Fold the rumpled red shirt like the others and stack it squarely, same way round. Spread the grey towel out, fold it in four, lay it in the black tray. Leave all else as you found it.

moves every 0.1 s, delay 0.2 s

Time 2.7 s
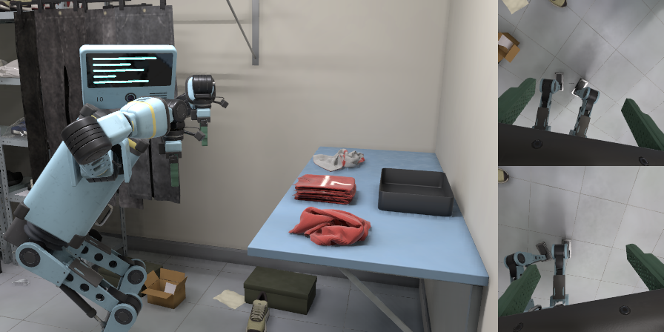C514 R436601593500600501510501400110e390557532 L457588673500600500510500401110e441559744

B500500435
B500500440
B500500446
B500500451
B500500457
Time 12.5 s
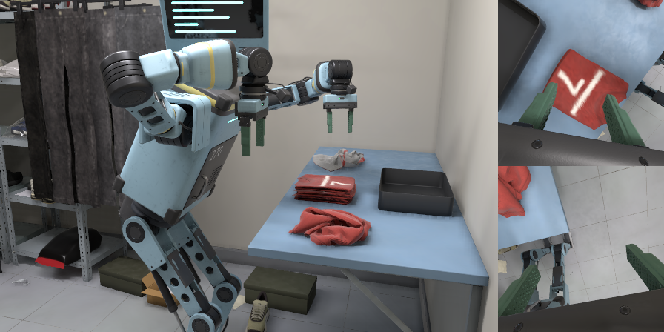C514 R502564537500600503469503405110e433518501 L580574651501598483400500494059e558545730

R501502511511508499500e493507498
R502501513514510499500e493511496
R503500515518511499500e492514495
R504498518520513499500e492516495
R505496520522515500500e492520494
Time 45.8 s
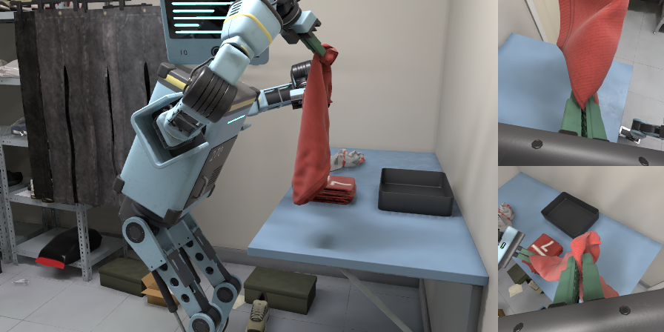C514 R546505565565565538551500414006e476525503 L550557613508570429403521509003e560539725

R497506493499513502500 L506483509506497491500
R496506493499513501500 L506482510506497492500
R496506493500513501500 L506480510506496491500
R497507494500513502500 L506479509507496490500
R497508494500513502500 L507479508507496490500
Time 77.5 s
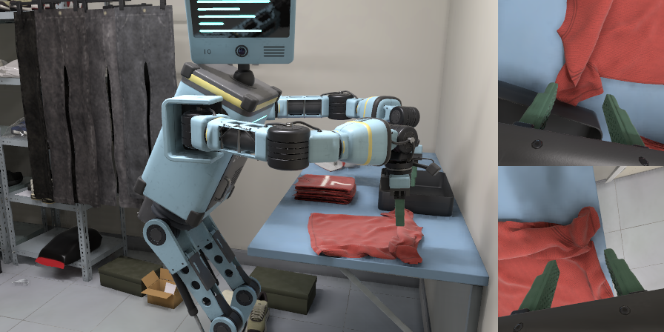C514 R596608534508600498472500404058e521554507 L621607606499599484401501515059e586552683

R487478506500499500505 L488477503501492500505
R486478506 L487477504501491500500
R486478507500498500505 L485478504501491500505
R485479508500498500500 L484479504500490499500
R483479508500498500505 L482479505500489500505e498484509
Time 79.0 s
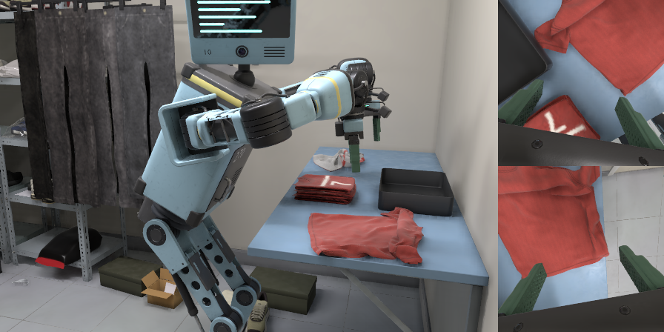C514 R568577548510599498484499401097e508540499 L591575615510599489411503454097e582532697

R473491515501496499500 L468491510499483501500e493483507
R471492516500496499505 L466493510499482502505
R470493516500495500500 L465495511499482502500
R471495515500495500503 L465496511500482501503
R476497513500496500500 L471497509500485501500
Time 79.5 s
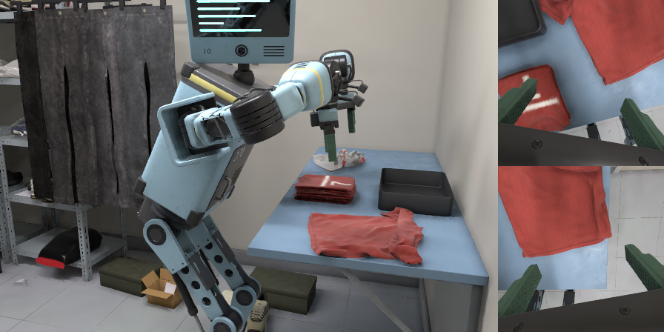C514 R551571557513599499493500400107e503537496 L571570621511599491434501425107e578523701

R483498510e497494500 L479499506499489501500
R491499505501499500500e497495501 L489500503
R498500502 L497500501
hold
hold
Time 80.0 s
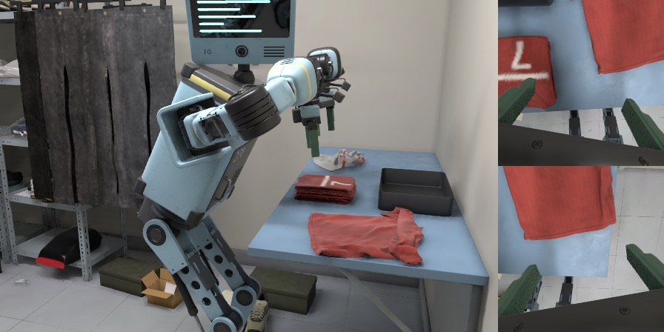C514 R543570562513599500497500400110e501535496 L562569624512599492447500415110e577520701

R500504498499497500497 L500504499501502501497
R500508496499493501492 L499508497501505501492
R501512493499490501500 L499513495501509500500
R502515492499488501494 L498516494502512500494e504506493
R502517492499486501500 L498518494502513501500
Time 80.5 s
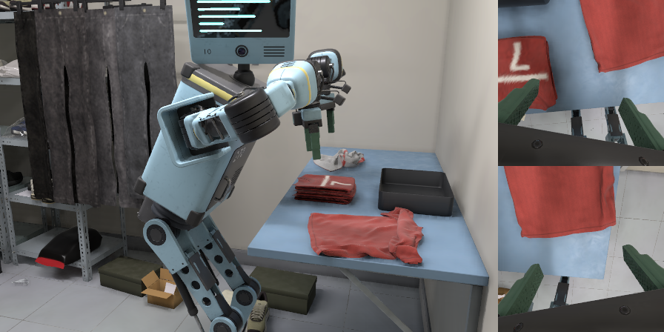C514 R543574560512599500506499400102e500537495 L561573622511599493441501419102e578522700

R502517491499485502495 L498517494501514501495
R502517491499485502500 L498518494501514501500
R502517492499486501494 L498518494502513501494
R502517491499486501500 L498517494502513501500
R502517491499485502495 L498517494501514500495
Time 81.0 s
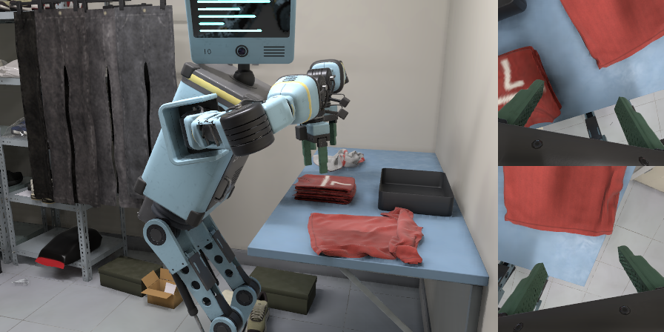C514 R544582556510600501531498405086e498543493 L560581619508600493424502435086e580527697

R502517491499485502500 L498517494501514500500
R502517491499485501495 L498518495502513501495
R502517491499485501500 L498517495502513501500
R501517491499486501494 L498517494502514501494e502507490
R501517491499486501500 L498518494502514501500e502507490
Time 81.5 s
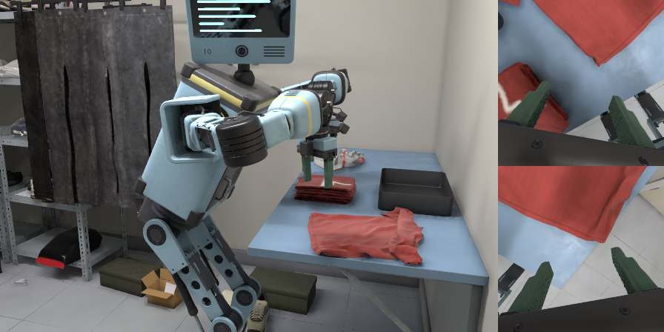C514 R546592551506600502559498419075e495550490 L559592616504600495409502460075e583534691

R502517491499485502495 L498518494501513501495e503510491
R502518492499485502500 L498517494501513500500
R502517492499486501494e495504498 L498517495501513500494
R502517491498486501500 L498517495502513501500
R502517490498486501495 L498517494502513501495
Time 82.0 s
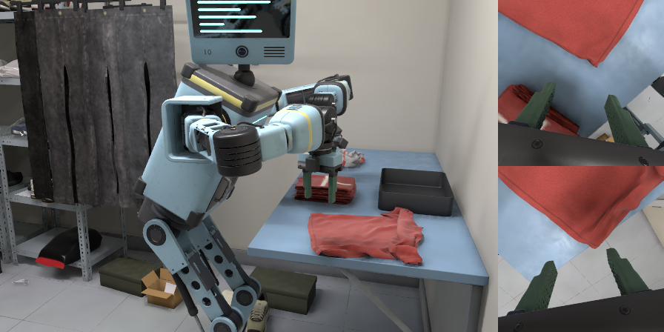C514 R547602546503600502579499438058e492554489 L558602613502600498401502484058e584539686

R501517491499486502500 L498518494501513501500
R502516491499486501497 L498517494501513501497
R501513493499489501500 L498513496501510500500
R501509495499493501500 L499510497501507500500
R501505498500496500500
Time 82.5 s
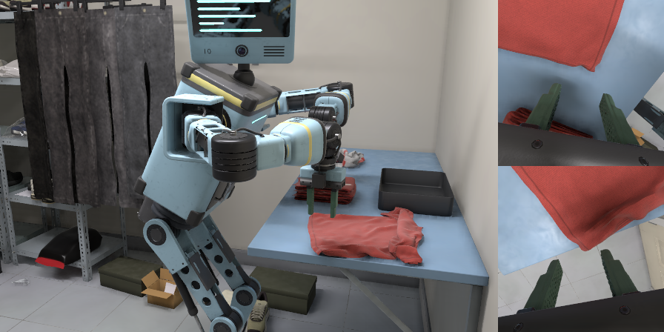C514 R547611541501600500592500460050e491558489 L557611610500600500400500508050e585545681

L500501500500501500500
R500500500500500500500 L500500500
hold
L500501499
R502504499500497500500 L500504497
R504509498500493500497 L501508494500500500497
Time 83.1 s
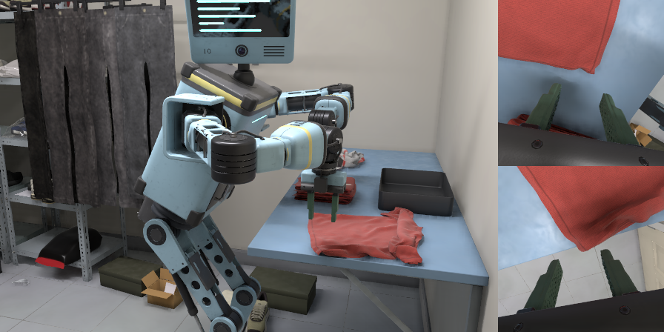C514 R548612540500600500593500463050e491558489 L557612609500600501401500511050e585546680

R506514498500489500500 L502514491
R507518498500487500500 L502518490
R506520497500489500500 L501519490
R505520498500491500500 L501520492
R504519498499493500500 L501520495
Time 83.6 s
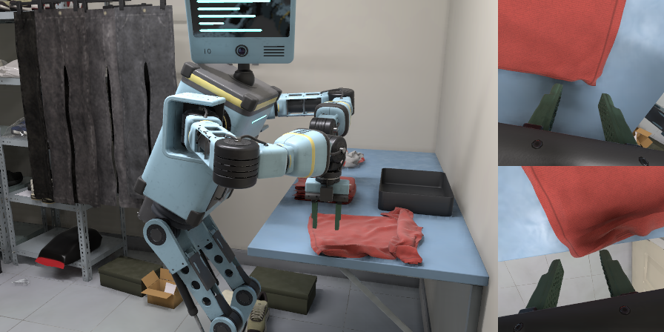C514 R551620539500600500598500481047e492562490 L557620605500600501401500511047e585551675

R502519499500496500500 L500520497499500500497
R501519500500498500497 L500520498
R500518500e502504501 L500520499
R500514500 L501517500e499507496
R500510500 L500513500
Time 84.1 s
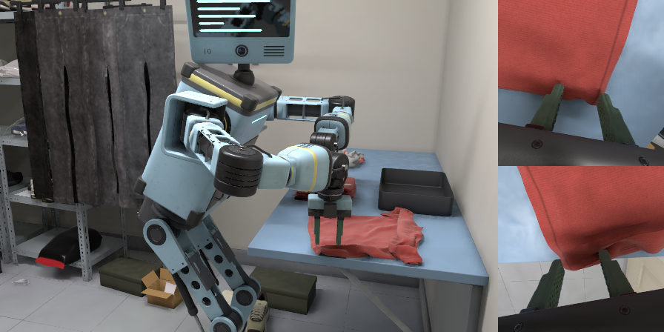C514 R552630539500600500599500489044e494565490 L558631603500600500401500511044e584558673

R500505500 L500506500
R500502500
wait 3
R500501500 L500501500
R500502500 L500502500
R500502500 L500502500
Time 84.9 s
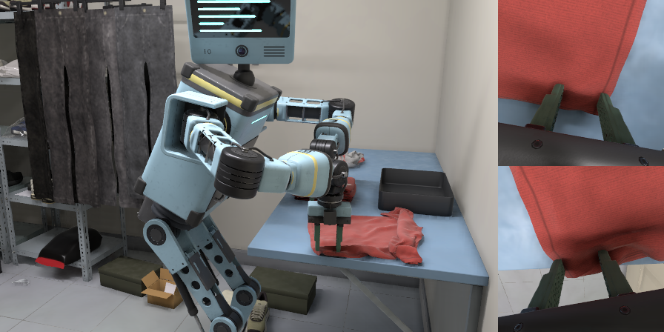C514 R552633539500600500599500488044e494566491 L558634603500600500401500511044e584560673

R500502500 L500502500
R500503500 L500502500
R500503500 L500503500
R500503500 L500503500
R500503500 L500502500
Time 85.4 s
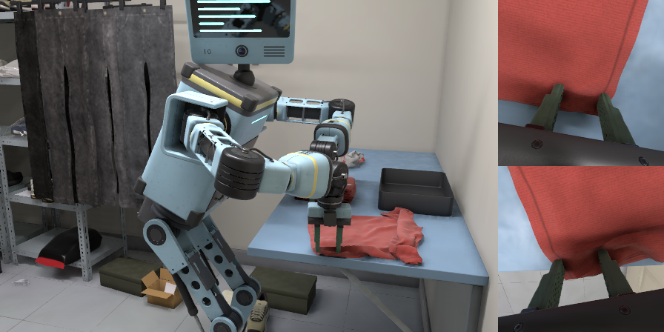C514 R552635539500600500599500488044e494567491 L558636603500600500401500511044e584560673

L500502500
R499502500 L500503500
L500503500
R500502500500500500495 L500503500500500500495
R500503500
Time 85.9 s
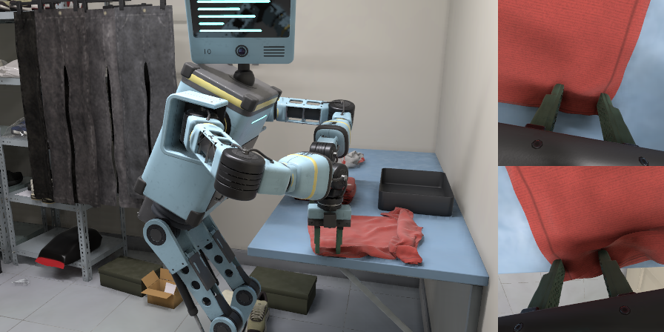C514 R552635539500600500599500488044e494567491 L558637603500600500401500511044e584561673

hold
L500502500
R500502499500500500494 L500502500501500500494
hold
hold
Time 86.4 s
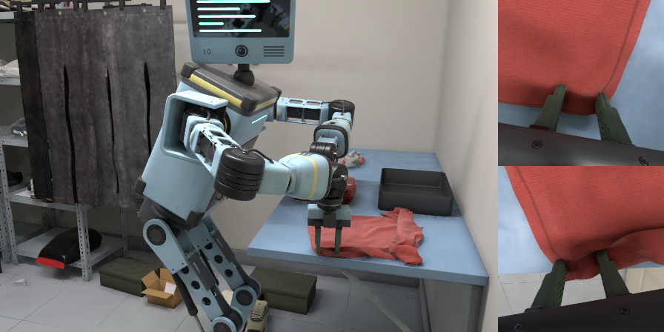C514 R552635539500600500599500488034e494567491 L557637603500600500401500511034e584561672

hold
R500502500500500500494 L501502500500500500494
hold
hold
L500503500
R500503500500500500494 L500503500500500500494
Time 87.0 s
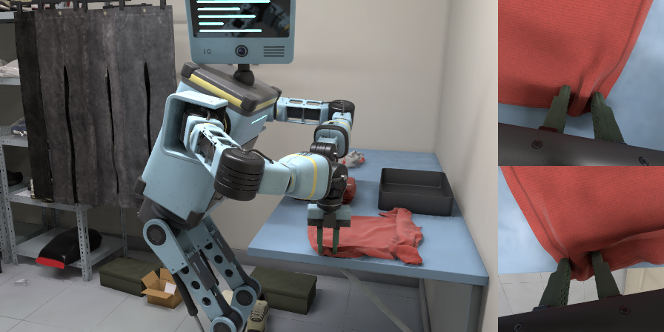C514 R552635539500600500599500488028e494567491 L557637603500600500401500511028e584561672

hold
R500502499 L501502500
hold
R501503500500500500494 L501503500500500500494
hold
R500502499500500500494 L500502500500500500494
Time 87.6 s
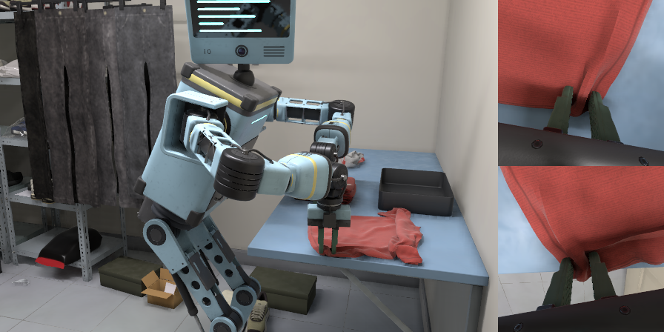C514 R552635539500600500599500489017e494567491 L557637603500600500401500512017e584561672

hold
R500502499500500500496 L500503500500500500496
hold
R500503500 L500502501
hold
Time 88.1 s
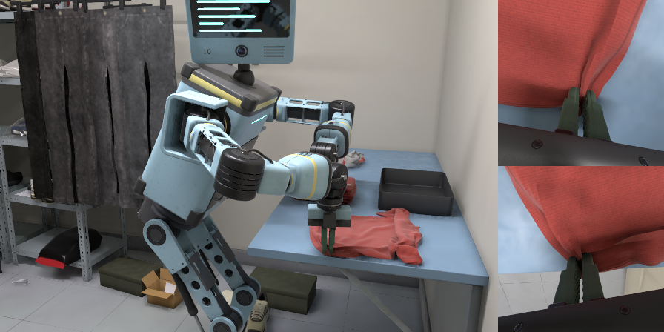C514 R552635539500600500599500489006e494567491 L557637603500600500401500512007e584561672

hold
L501503500
R500502500
hold
hold
L500502500
hold
R500503499
hold
R500502500
L501503500
hold
hold
L501502500
R500503499
hold
hold
L500503500
R500502500
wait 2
R500503499 L501502500
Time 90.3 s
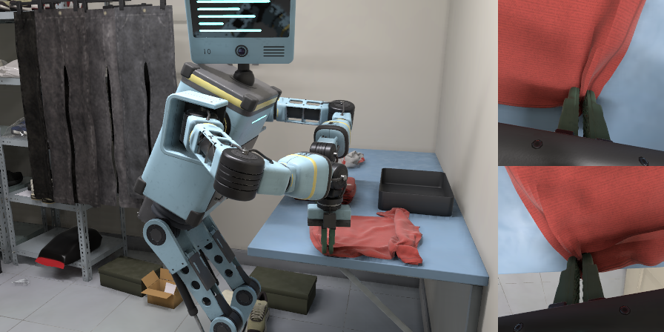C514 R552635539500600500599500489006e494567491 L557637603500600500401500512007e584561673

hold
R500502500
hold
hold
L500503501
R500503499
L500502500
hold
R500502500
L501503500
hold
hold
R500503499
L500502500
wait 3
R500502500
L501503500
hold
R500503499
L500502501
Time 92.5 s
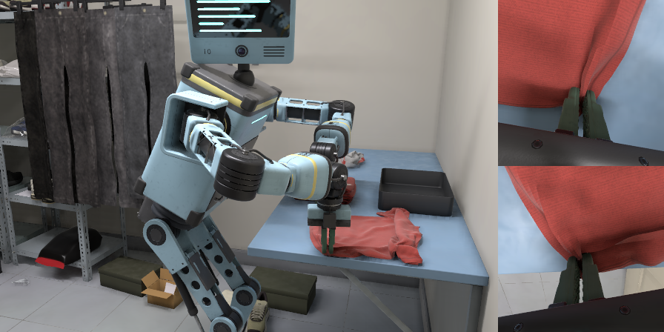C514 R552635539500600500599500489006e494567491 L557637603500600500401500512007e584561673

hold
hold
R500502500 L501503500
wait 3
R500503499 L500502500
hold
hold
R500500500 L501500500
R500498500500501500500 L502497500
R501494500 L503493500500501500500
R501490500500501500500 L503490500
R501488501500502501500 L503489501500501499500
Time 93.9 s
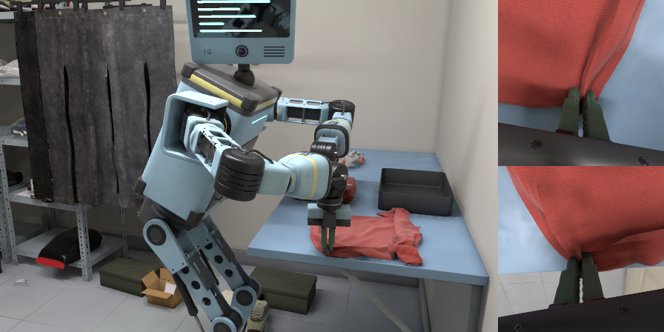C514 R552634539500600500599500488006e494567491 L558635603500600500401500512007e584561673

R500489501 L503489501
R501489501500501500500 L503488500500501500500
R501489500 L503489500
R500491500500501500500 L502492500500501500500
R500494501 L501494500
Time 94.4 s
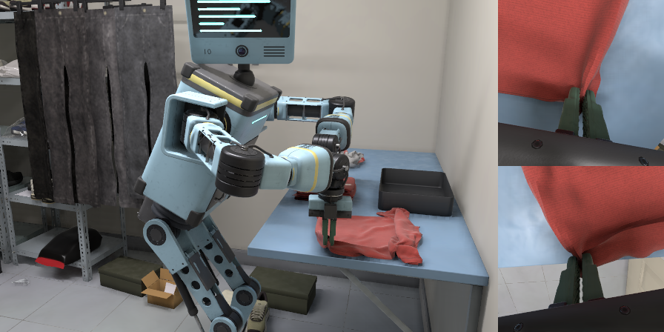C514 R552628539500600500599500486006e494565491 L560629603500600500401500514007e585557674

hold
hold
hold
L500500500
R500500500
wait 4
R502494500500502499500 L505494500500501499500
R504487501500503498500 L511486501500503498500
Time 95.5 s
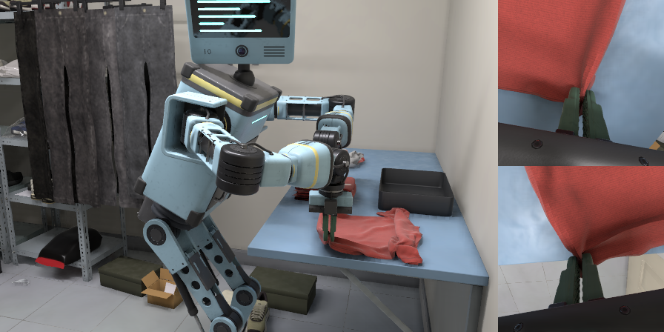C514 R553626540500600500599500485006e494564490 L560627603500600500401500515007e585556674

R507479502500504497500 L517478501500504498500
R509474502499505496500 L521473500499505497500
R511471502499505496500 L524470500499505495500e500480509
R512471501499504495500 L524470500499505495500e499478508
R513471501499504495500 L523470500499504495500
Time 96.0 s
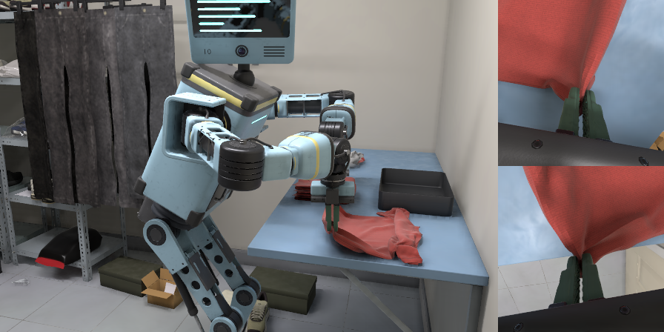C514 R556616540505600499597495478006e496560491 L568617603505600499402505521007e585549678

R513471501499504495500e506486502 L523470500499503495500
R515470501499503494500e507486503 L523470499499503495500
R515470500498502494500e508487504 L523469499499502494500
R516469499498501494500e506487503 L523468499499501493500
R517469500498501494500 L522469499499501493500
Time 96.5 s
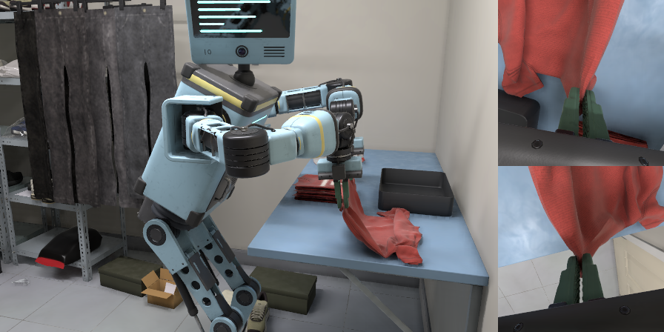C514 R563600541515599496595485472006e499553492 L581600603514599496405515528007e584539682

R519469499497501493500 L523469499498501493500
R521470499497500493500 L523470499498500493500
R523468499497500492500 L523469499499500492500
R524468498497500492500 L522468499499500491500e494481502
R524467497497499492500 L522468498498500491500
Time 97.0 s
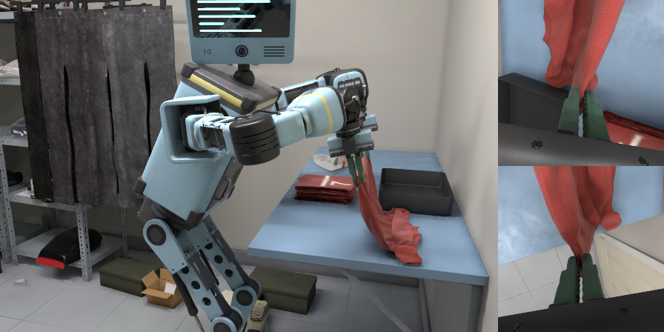C514 R573583540527596491592472472006e504547495 L594583603527596493408528528007e582531683

R524467497497499492500 L522467498497500491500
R524468497497500491500 L522468498497500492500
R524468497498500491500e507486508 L522467497497499492500e497494501
R523467496499500492500e506485507 L522468496496499492500e494487499
R522467495499500492500 L521468495496500493500
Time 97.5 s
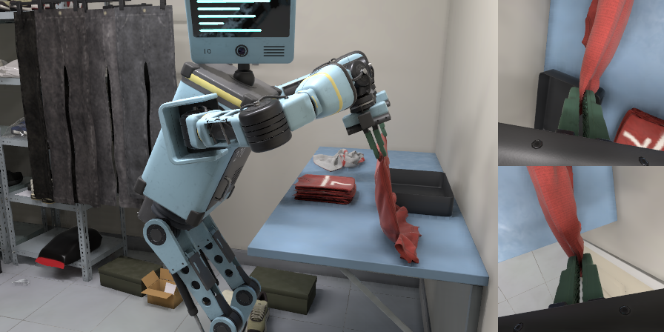C514 R587565539541590487586456474006e509540499 L606565602542590489414543527007e579524684

R521466494500500491500 L520466495495500493500
R521468494500500491500 L520468495495500493500
R521468494501500490500 L521467494494500493500
R521467495501501490500 L521467494494499493500
R520467494502501490500 L520467494493499492500e495490498
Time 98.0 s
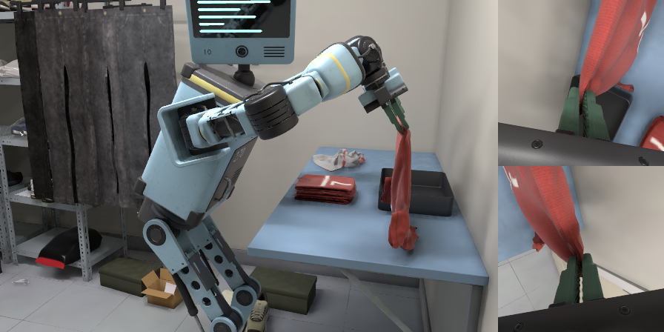C514 R599547536555582486578444475006e512534503 L617547599553583482420556522007e577518683

R521466494502501490500 L520466494492499492500
R520466493502501490500 L520466494492499493500
R520468494503501490500 L520468494492499493500
R516474495503501491500 L516474495493499494500
R511482496502500493500e501494503 L511481496495500496500
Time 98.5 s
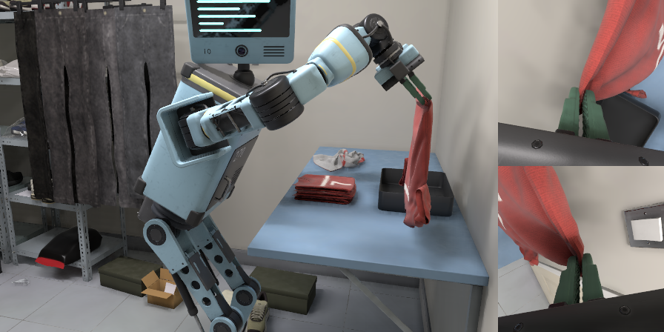C514 R610529532569572489566431471006e515529507 L629529595564571472428569512007e574514681

R505489498 L506490498
R501496499 L501497500499500499500
L500500500
hold
hold
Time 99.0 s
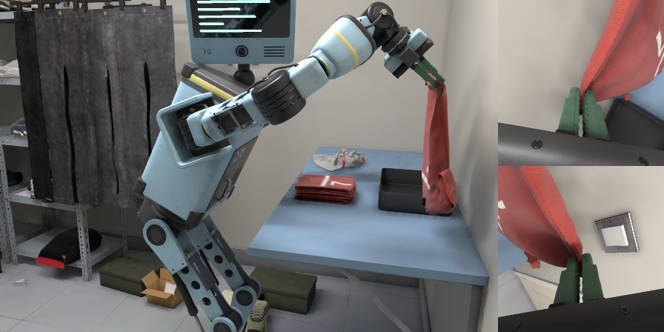C514 R614522531574566490561427469006e516528508 L633522594568566468432573507006e574514680

hold
hold
hold
hold
hold
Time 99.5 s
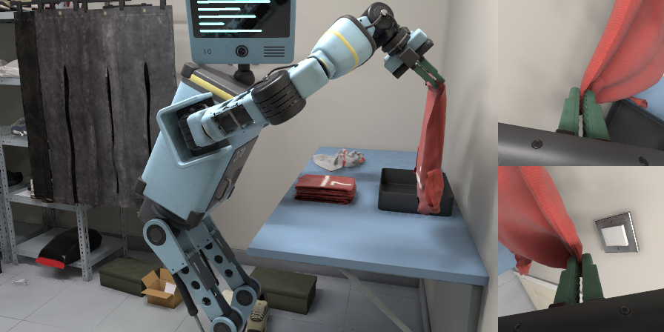C514 R614522531574566490561427469006e516528508 L633522594568566468432573507006e574514680

hold
hold
hold
hold
hold
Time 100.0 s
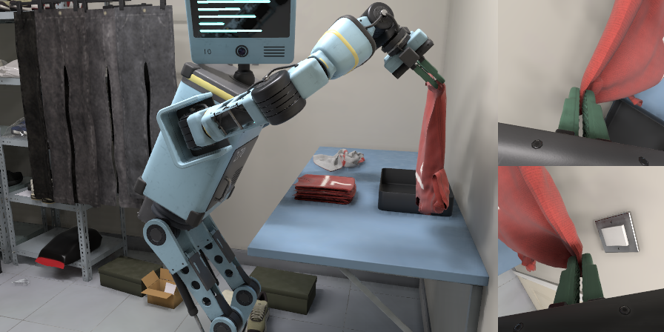C514 R614522531574566490561427469006e516528508 L633522594568566468432573507006e574514680

hold
hold
hold
hold
hold
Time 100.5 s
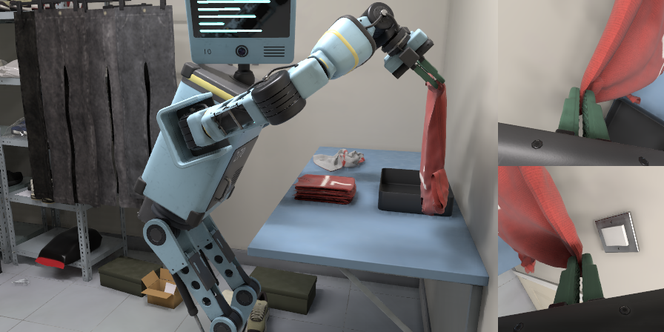C514 R614522531574566490561427469006e516528508 L633522594568566468432573507006e574514680

hold
hold
hold
hold
hold
